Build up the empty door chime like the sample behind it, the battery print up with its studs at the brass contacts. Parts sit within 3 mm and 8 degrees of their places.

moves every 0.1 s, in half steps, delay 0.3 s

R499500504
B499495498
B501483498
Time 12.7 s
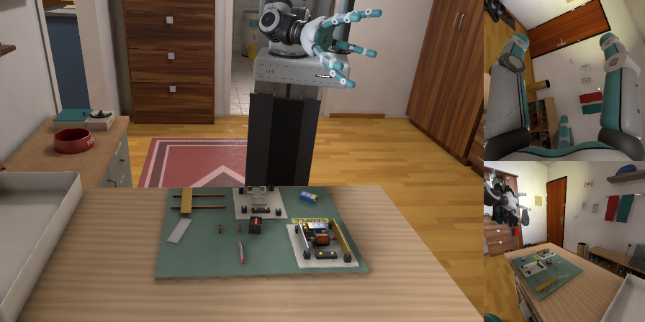C529 R572547480576507435439472426158t500410647i585472647m553573647r447573647l415472647e539463587

B504467498
B507454499
B509446500
R490502500 B510446500
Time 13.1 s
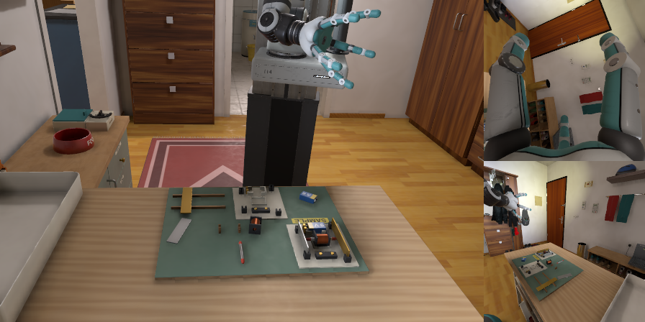C529 R566547479575508435439472426158t500410647i585472647m553573647r447573647l415472647e532463588

B510451500
B508462500
B505477500
B502492500
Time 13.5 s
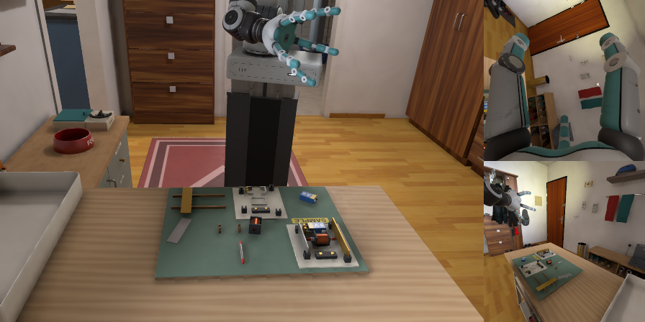C529 R541547479575507435439472426158t500410647i585472647m553573647r447573647l415472647e508463586

hold
hold
hold
hold
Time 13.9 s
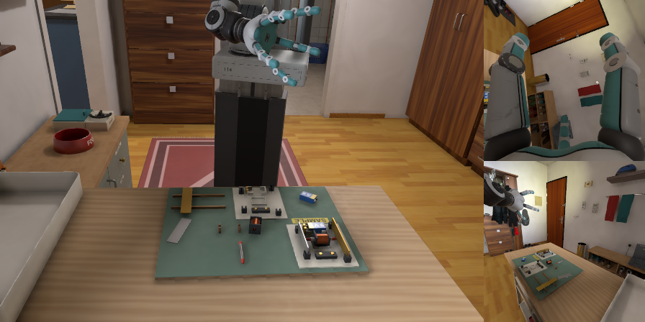C529 R536547479575507435439472426158t500410647i585472647m553573647r447573647l415472647e502463586

hold
hold
hold
hold
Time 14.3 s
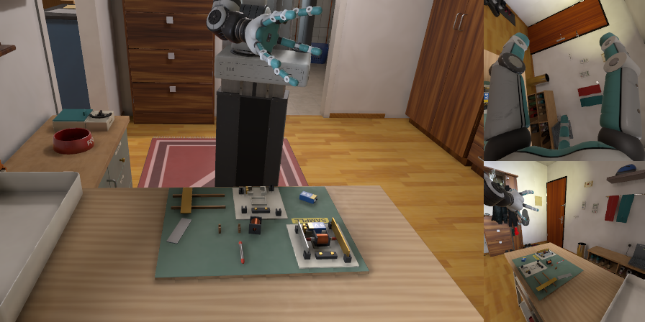C529 R536547479575507435439472426158t500410647i585472647m553573647r447573647l415472647e502463586

hold
R499500504i501500500l499500500
Ri506498497l494498497
Ri514496493l486496493
Ri517494490l483494490
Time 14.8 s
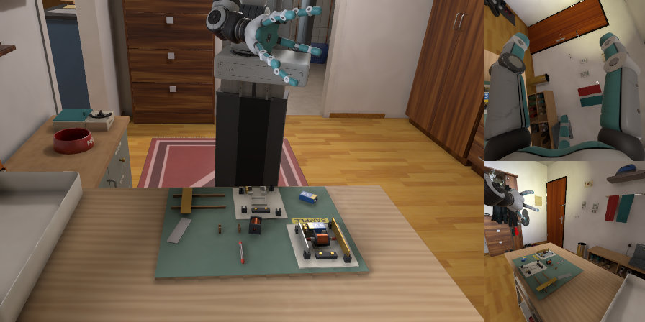C529 R536547479575507435439472426158t500410647i585472647m553573647r447573647l415472647e502463586

Ri520494487l480494487
hold
Ri510497492l490497492
hold
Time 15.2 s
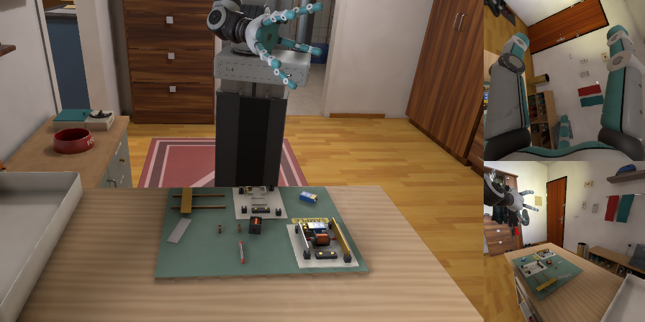C529 R536547479575507435439472426158t500410647i600467639m553573647r447573647l400467639e502463586

hold
R497512505499492508500t500502500m499498500r501498500
R501524504501484518500t500506500m497495500r503495500
R503536504500476526500t500509500m495493500r505493500
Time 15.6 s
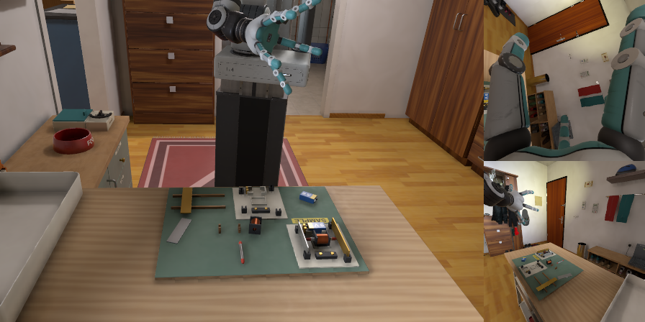C529 R536547479575507435439472426158t500410647i612464630m553573647r447573647l388464630e502463586

R505544503499470533500t500510500m494492500r506492500
R507554505496464537500t500509500m494492500r506492500
R511558504494460537500t500507500m494492500r506492500
R513560506494458537500t500506500m494491500r506491500
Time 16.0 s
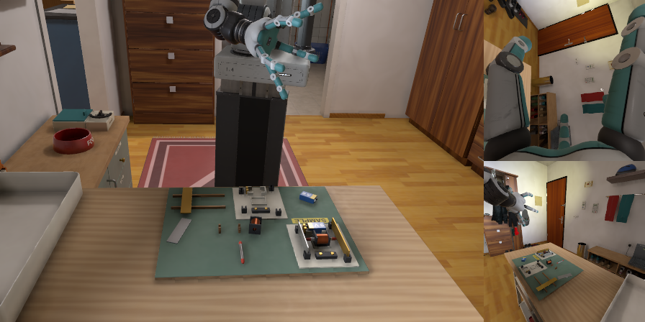C529 R538553479582519446454464419149t500418647i612464630m549566647r451566647l388464630e501464581

R513560506492458538500t500505500m493491500r507491500
R511560506490458538500t500506500m493491500r507491500
R513562506488456536500t500507500m493491500r507491500
R513562506487456533500t500508500m494491500r506491500
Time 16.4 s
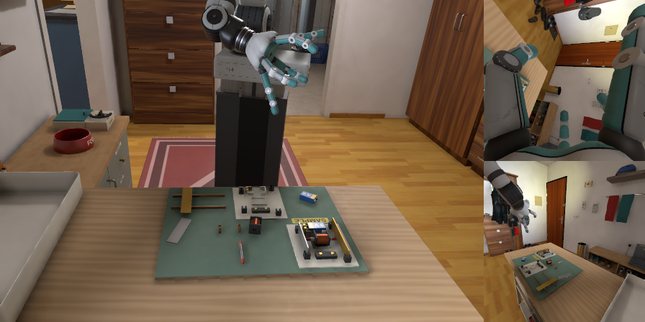C529 R541566480586541470492452412125t500428647i612464630m541556647r459556647l388464630e500467572

R513562506487456533500t500508500m494491500r506491500
R515562506485456531500t500508500m493491500r507491500
R515560508483454529500t500508500m493491500r507491500
R515560508482454527500t500508500m493490500r507490500
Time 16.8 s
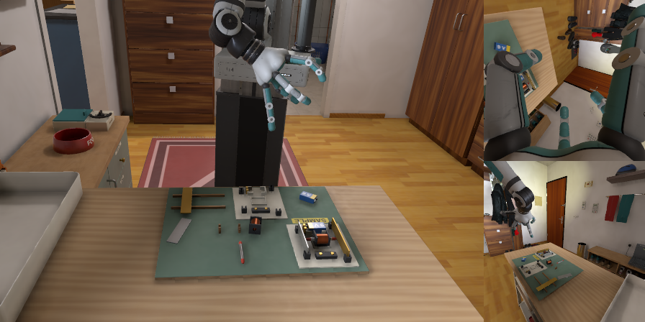C529 R544580482579561492533448421102t500436647i612464630m533545647r467545647l388464630e502471562

R513560506482454527500t500509500m493490500r507490500
R513560508482452525500t500510500m493490500r507490500
R513558508482452523500t500511500m493490500r507490500
R513558508482452523500t500511499m496495499r504495499
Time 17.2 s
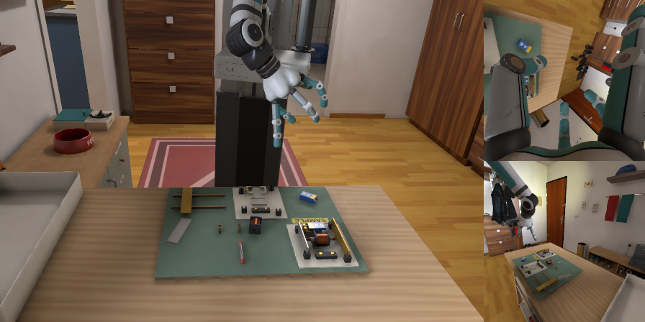C529 R547594483564577508567450446077t500446647i612464630m525535647r475535647l388464630e506475555

R513558508481450521500t500511499m496495499r504495499
R513556506481450519500t500511500
R513556508481450517500t500508500m500499500r500499500
R511554508481450517500t500508497i499500501m495492497r505492497l501500501
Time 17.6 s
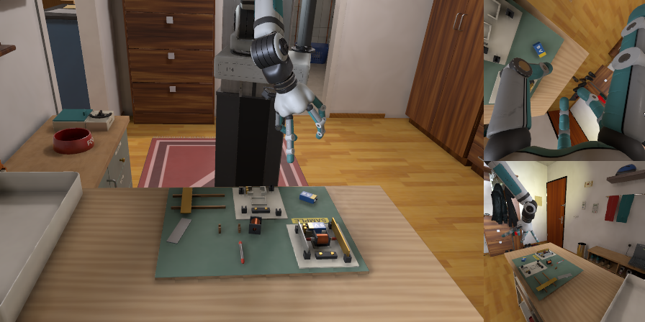C529 R550607484544588517589459482052t500460647i612464630m518525647r482525647l388464630e513480549

R511552506480450515500t500501500i500500499m500499500r500499500l500500499
R509550507480450515500t500502501m500501501r500501501
R510550509480448513500t500507498i499500500m497496498r503496498l501500500
R510548509482448513500t500500501i503499497m501502501r499502501l497499497
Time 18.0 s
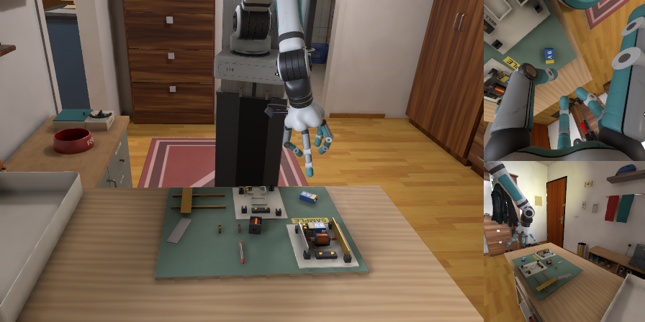C529 R553619485525595518593471522037t500471645i612464630m515520645r485520645l388464630e520484545

R507544507482450511500t500501500m500501500r500501500
R505540505484454511500t500498502i504499496m502504502r498504502l494498494
R503534506487460508500i504499496m501502501r499502501l496499496
R503526506491468506500l496499496
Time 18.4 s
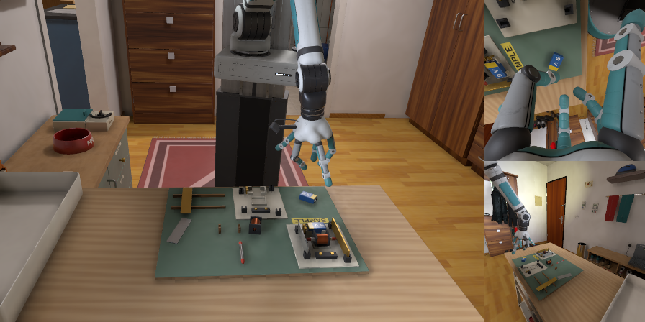C529 R555630486510599511579486560035t500473646i609465633m515520646r485520646l391465633e526487543

R501518506490476504500
R499512504492484503500
R499508504496488503500
R498508502498490500500
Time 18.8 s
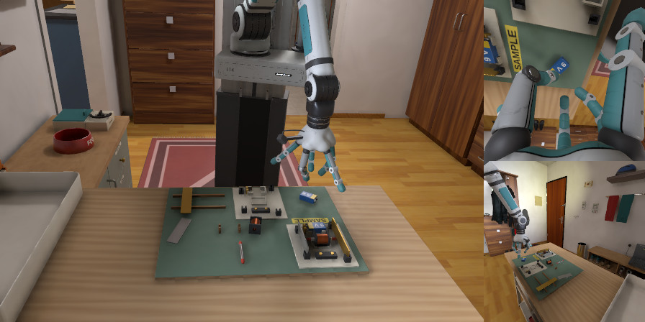C529 R556636486502600504560496580039t500472647i609465632m516522647r484522647l390465632e530489542

R498506502498492500500
R498504502498496500500
hold
hold
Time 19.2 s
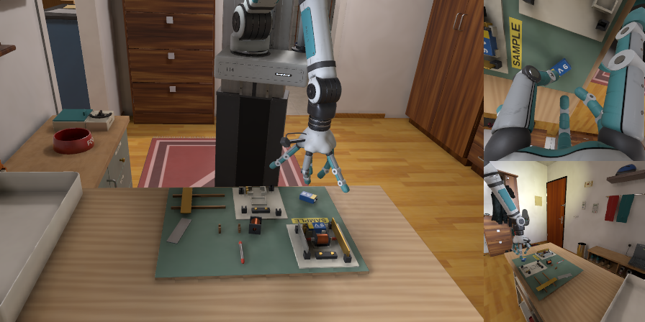C529 R556638486500600501553499585039t500472647i609465632m516522647r484522647l389464631e531490542

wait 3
R497500505
R495500505
hold
R497500505
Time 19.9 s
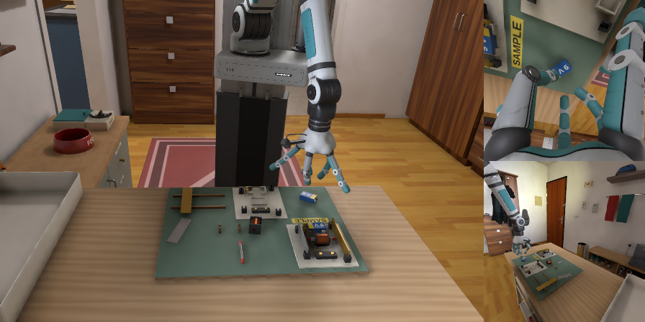C529 R556639486500600500551500586039t500472647i609465632m516522647r484522647l389464631e531490542

hold
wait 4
R497526494500492500500t500501500i502499498m500499500r500499500l498499498
R498550486500484500500
R498554488500488500500
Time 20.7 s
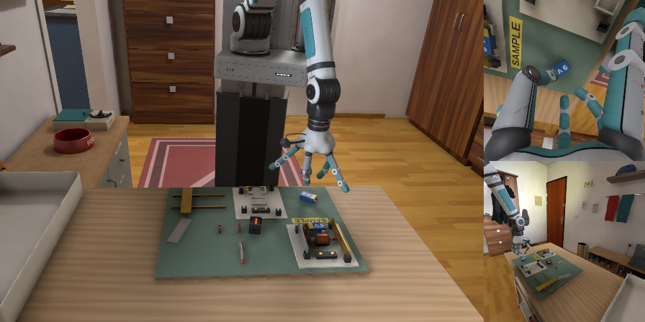C529 R556638486500600500551500586039t500472647i609465632m516522647r484522647l389464631e531489542

R497544494i504499496l497499497
R496530501
R497520505
R498510502
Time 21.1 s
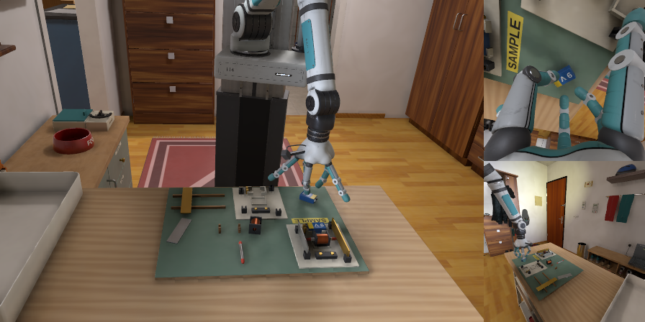C529 R556648484500600501544500590038t500473647i609465633m516522647r484522647l389464631e533497536

hold
hold
Rt500502500m499499500r501499500l498499498
Rt500506500m497496500r503496500
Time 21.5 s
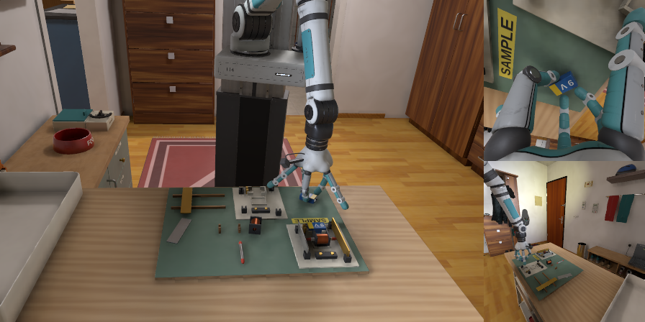C529 R556652484500600500545500590038t500473647i609465632m516522647r484522647l389464631e534499535

hold
Rt500506500m497496500r503496500
Rt500501500r503496500
Rt500502499m499499499
Rt500505497i503499497m498496498r502497498l501500501
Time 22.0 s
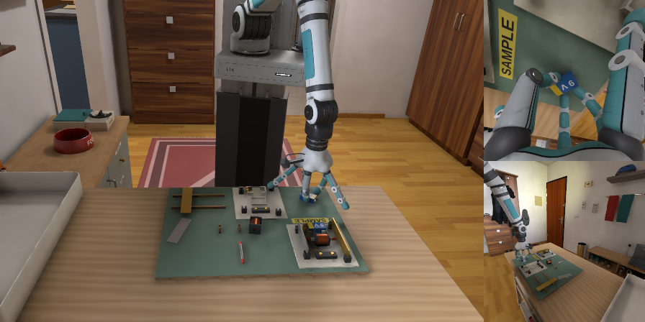C529 R556651484500600500545500590030t500478647i609465632m514519647r486519647l387463629e534499535

Rt500509496i499500500m496494497r503496497l504501504
Ri496501503l508503507
Ri494501505r502495497
Ri496501503l506502505
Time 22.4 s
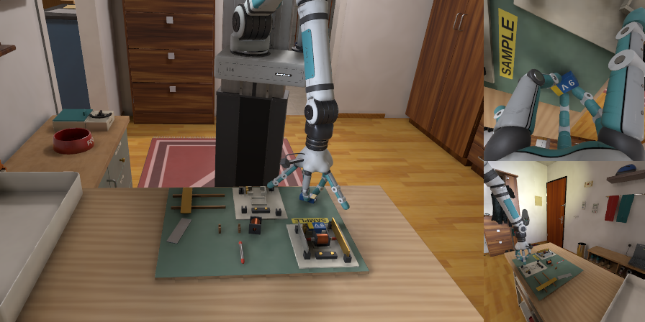C529 R556651484500600500545500590027t500479647i609465633m513518647r488517647l388463630e534499535

Ri498501502m498494497r502494497l506502505
Ri498501501l506502505
R498498502
R498488502498510500500
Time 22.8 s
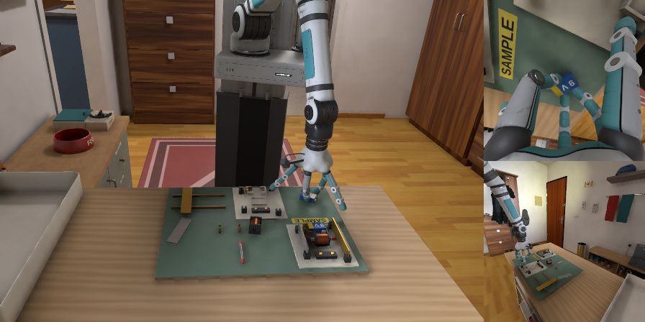C529 R556651484500600500545500590026t500480647i602467639m512518647r488517646l396466637e534499535

R497478505498524500500
R491478506496544501500
R485482505496560501500
R477486506496568501500
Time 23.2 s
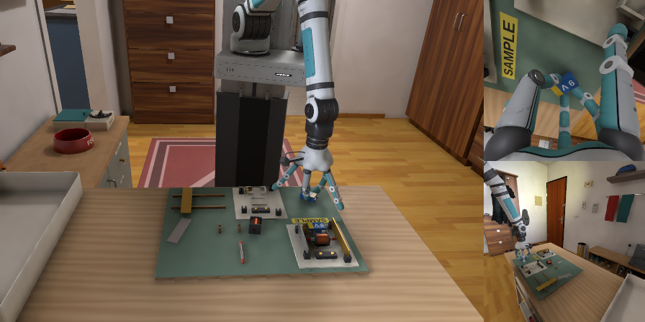C529 R556649484499600499552501585026t500480647i596469643m512518646r488517646l400468640e533497536

R471488507494572501500
R463490508494572499500i504499497m499494498r501494498
R459490509493572497500
R455492509493572497500
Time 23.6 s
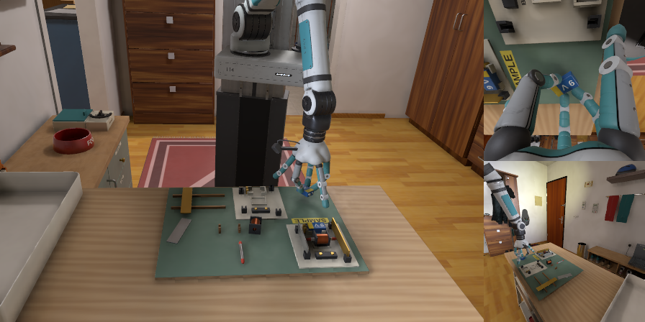C529 R551646485498600496586504551026t500480647i595469643m512518646r488517646l401468640e531494538

R451494510493572497500
R449494510495572497500
R447496509495572497500
R447498511493572497500
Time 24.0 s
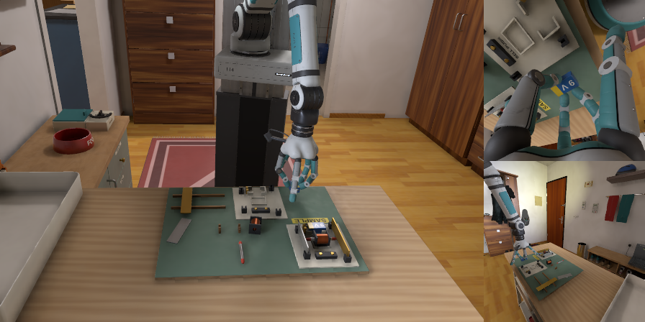C529 R542644486497600493600503499026t500479647i595470643m512517647r488517646l401468640e526490540

R447500511493572495500
R449500510493572493500
R451502510493572493500
R455504509493572493500
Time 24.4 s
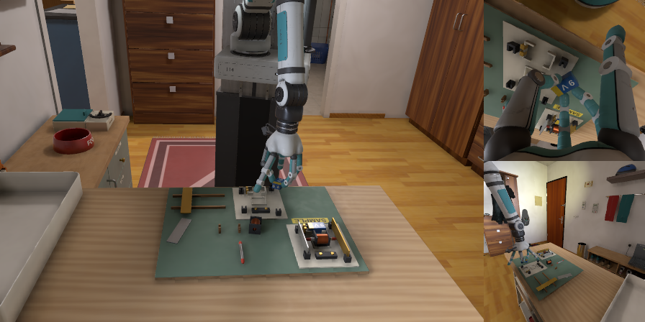C529 R531643488496599491585499448026t500479647i595470643m513517647r488517646l401468640e521488540

R461504509493572493500
R469506507495566493500
R475506506495560493500
R481508505495546493500
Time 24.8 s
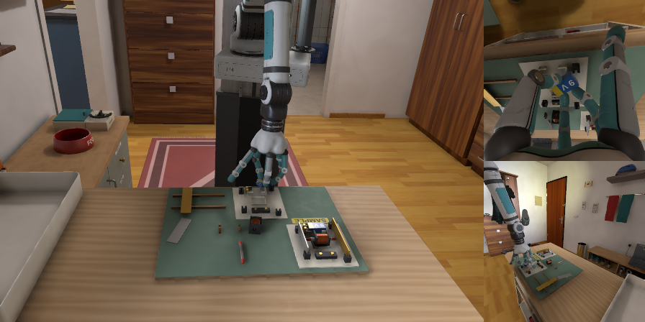C529 R522644489495599488552492415026t500479647i595470643m513517647r488517646l401468640e517487540

R488508504497532494500m500494498r500494498
R494506503500518498500
hold
hold
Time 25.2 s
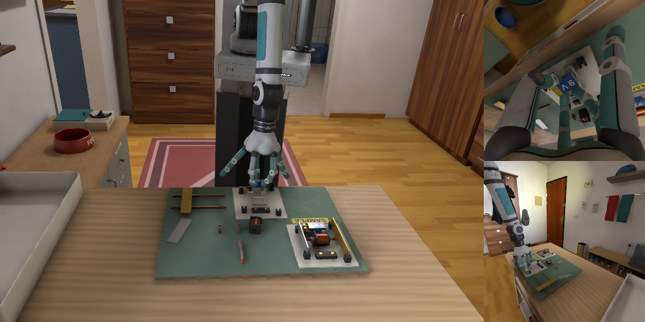C529 R518645490495599487512487402026t500479647i595470643m513517647r488517646l401468640e513488539

hold
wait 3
R498506500502498500500
R498512500504498501500
R498512500
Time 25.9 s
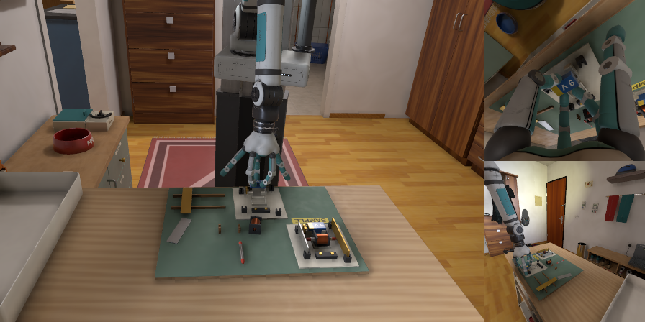C529 R518645490495599487509487401026t500479647i595470643m513517647r488517646l401468640e514488539

R498508500
R498504502
hold
R498500502500500498500
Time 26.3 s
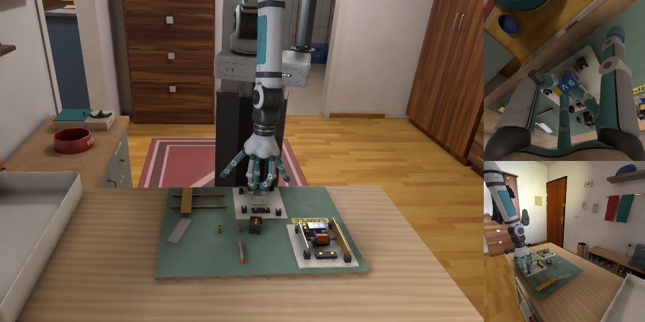C529 R518647489494599489510489401026t500479647i595470643m513517647r488517646l401468640e514490537

R498502502499500494500
R497502505501498492500
R495502505503498491500
R496500503503500493500
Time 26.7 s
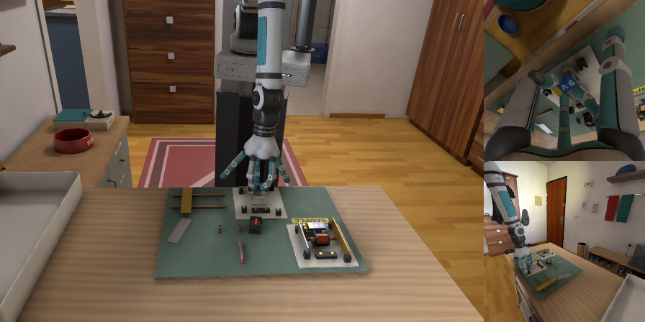C529 R518648489495599489510489401026t500479647i595470643m513517647r488517646l401468640e513490537

R496500503506500497500
R498502500510500500500
R498502498514500502500
R498502498514500500500
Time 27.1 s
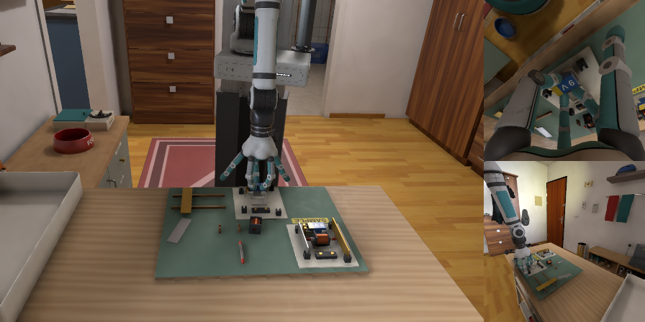C529 R518648490500600490510490401026t500479647i595470643m513517647r488517646l401468640e512490537

R498502498512500500500
Rm500495498r499494498
Rt500506497i504498497m500496499r499495498
Rt500502499i501499499m500499500r500498500
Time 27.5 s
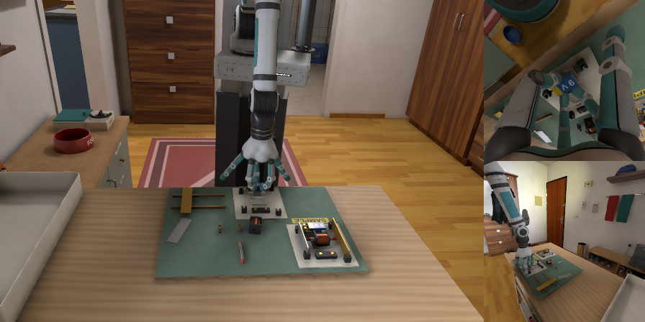C529 R518648489499600500510500400026t500479647i595470643m513517647r488517646l401468640e512492535

Rt500499500i501500500m500501500r500501500
Rm501501500
Rt500499500i502500499r499501500
Rm501501500
Rt500497500i503499498m502502500r497503500l498499498
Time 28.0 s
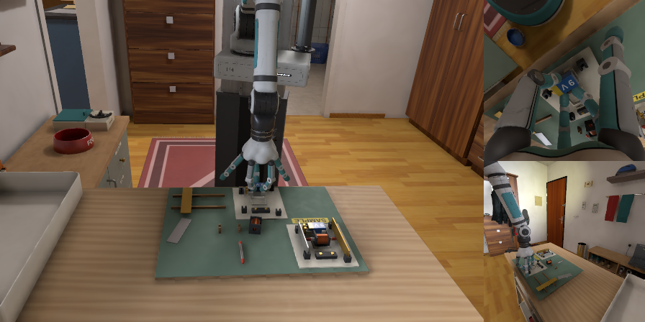C529 R518648489499600502510502401028t500478647i594470644m513518647r488518647l401468640e512493535

Ri503499498r498502500
Ri505498496l496499497
Ri506498496l492498494
Rt500500499i510496493l491497493
Ri514495488l492497493
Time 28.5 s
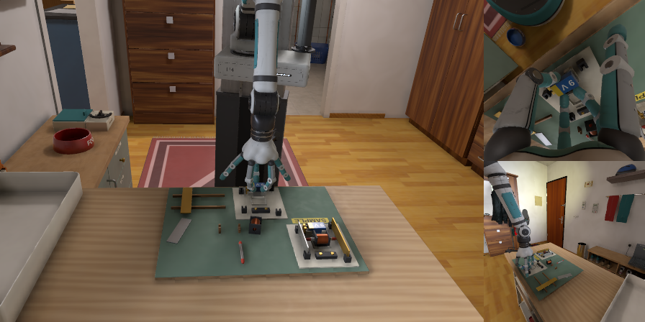C529 R518648489499600502510502401034t500475647i596469643m515520647r486520647l400467639e512493535

Ri511496491l494498495
hold
Ri507498494
R498500502t500501500m499498500r501498500l499500499
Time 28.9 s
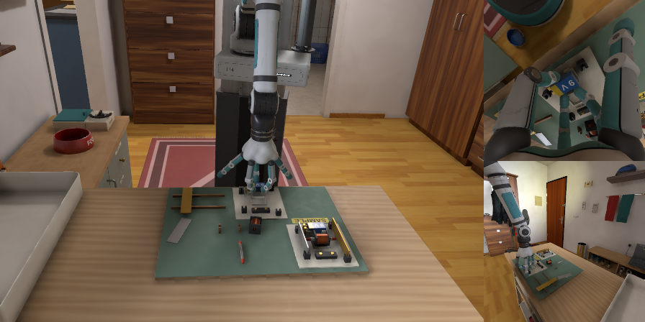C529 R518648489499600502510502401034t500475647i605466636m515520647r485520647l390464632e512493535

R499490504t500505500m497496500r503496500
R497482507498500498500t500506500r503496500
R495482509496502499500m496496500r503496500
R495486509t500505500m496496500r503495500
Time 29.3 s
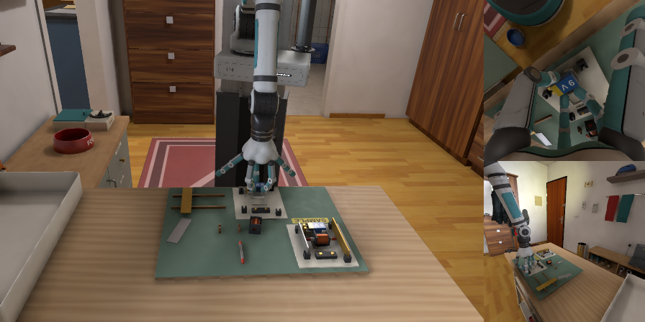C529 R518648489499600502510502401033t500475646i612464630m515520647r486519647l388464630e512492535

Rt500505500m500500499r503496500
R497500505500500498500t500503499m498497499r502497499l501500501
Rt500506497i498501502m496494497r504495497l504501504
R498500502t500502500i500500499m498497500r502497499l500499500
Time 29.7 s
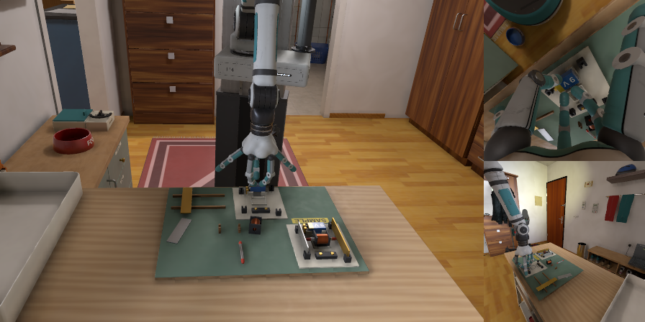C529 R518644490499600500509500400020t500482647i613463629m511515647r489514647l387464629e511489538

Rt500502502i500500499m498497501r502497501l499500499
Rt500501501m499498501
Rt500504500m498497500r502497500l499500499
Rt500505500m497496500r504495500
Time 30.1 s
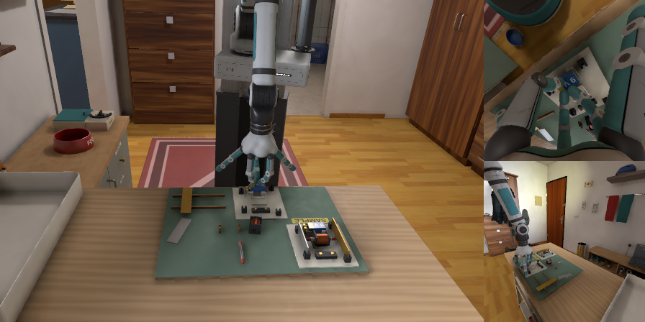C529 R518644490500600500509500400011t500487645i611464631m508512646r492510646l389463631e511489538

Rm497496500
Rt500505500m496496500r505495502
R496502503t500505500m495494502
R496508503t500503498i500500501m495496499r505495497
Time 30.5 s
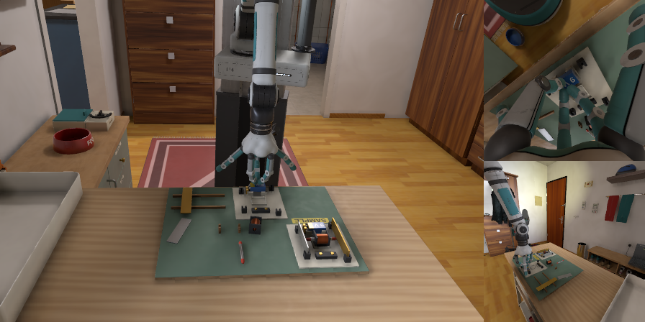C529 R518644490500600500509500400006t500490646i612464629m507509647r493508647l389464631e511489538

R498514502t500507496i499500502m493493494r508490495l501500500
R498516502i495501505m493494493r508492495l505502504
R499518504t500504498i494502505m495497496r506495497
R497522507i494502505
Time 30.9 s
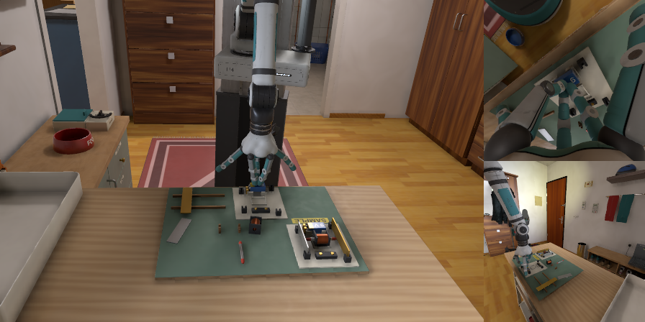C529 R517645490500600500509500400000t500494647i613463628m506505650r494505650l389464631e511490537

R497526507t500504498i495502504l498499498
R499528506t500504498i495502504m496497497
R499530508r505498497
R497528509t500505497i497501502r505499498
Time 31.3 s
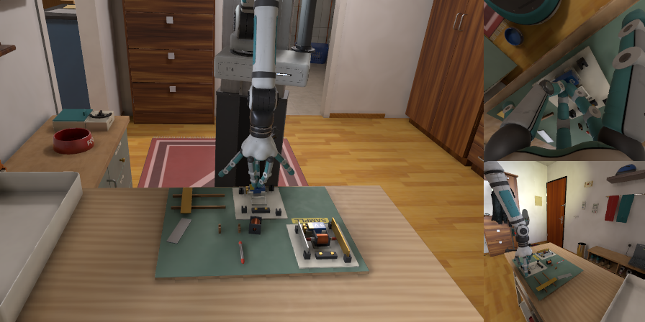C529 R517647490500600499509499400000t500494647i607465634m507505648r495503650l398467638e511491536

R497528509t500505497r505500499
Rt500504497r504501499
hold
R497524509t500505497
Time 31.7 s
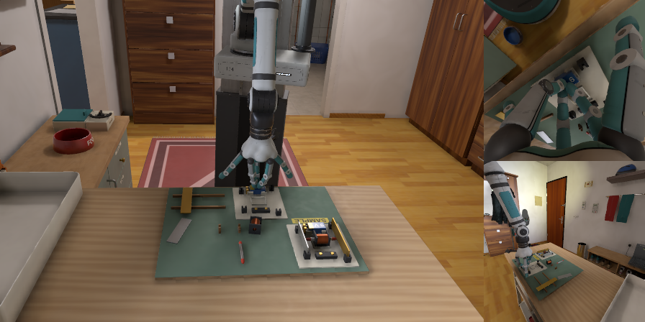C529 R517648489500600498509498400000t500492648i602467638m507504648r495501649l398467639e511492535

R497512509t500509495m493495496r506499498
R497500509t500511494i498500501m492494495r507497496
R497490507502494500500t500504496i502499499m497500497r502503499
R498482502500484500500t500489499i507497494m505512499r494515500l490497492
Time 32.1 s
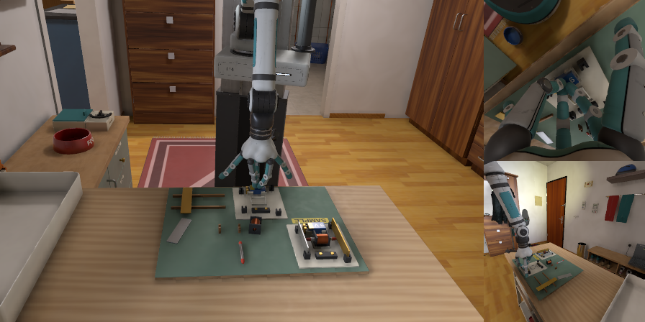C529 R517648489500600499509499400000t500490647i602467638m507504647r496500648l398467639e511492535

R498480486500466498500t500479501i511497491m511520500r488523498l492497493
R496486464500446498500t500479501i509497492m511519500r488521499
R495490434500434500500m508512501r490514499l496499497
R495492410500430500500l496499496
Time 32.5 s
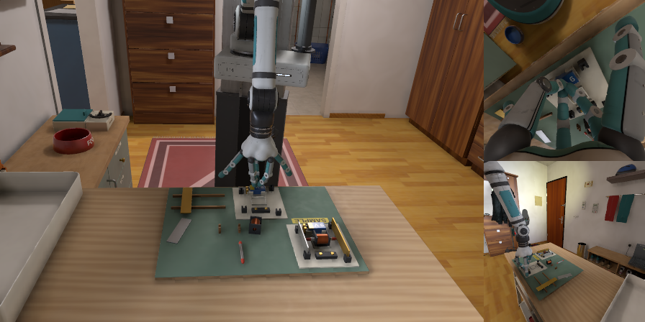C529 R517646490500600500514500401001t500490645i604466637m507506646r494504649l397467638e511490537

R493494398500432500500t500499500m501502500r498502499
R493496396500434500500m500501500l496499496
R494496400498434500500t500501500
R495496406498434500500
